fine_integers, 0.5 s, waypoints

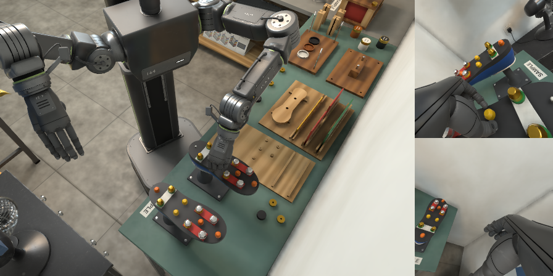R 434 -368 476, 0 0 -100, 100 0 0, 81, tips 13 -10 103, 18 89 104, 3 90 105, -11 90 102, -24 88 86. L 528 -48 194, 0 0 -100, -56 83 0, 14, tips 13 -21 104, 13 -58 105, 6 -37 58, -8 -35 52, -18 -33 48. Base. Camera 891 -315 1015, -47 30 -83, 52 85 2
43354,-36831,47606,-22196,-22196,0,8060,1253,-1035,10329,1775,8899,10427,330,8962,10528,-1055,8990,10218,-2366,8784,8576,52755,-4844,19396,9176,-30031,-63,1366,1322,-2107,10438,1279,-5761,10522,567,-3705,5847,-815,-3528,5183,-1817,-3298,4818,0,0,0

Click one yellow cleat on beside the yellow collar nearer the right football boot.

43347,-36839,47613,-22205,-22205,1,8060,1252,-1034,10329,1776,8898,10428,329,8961,10529,-1056,8989,10218,-2367,8784,8577,52755,-4844,20796,9196,-30021,-62,587,1204,-2607,10432,1278,-5133,10540,469,-3698,6222,-814,-3422,5558,-1805,-3277,4926,-16,11,6
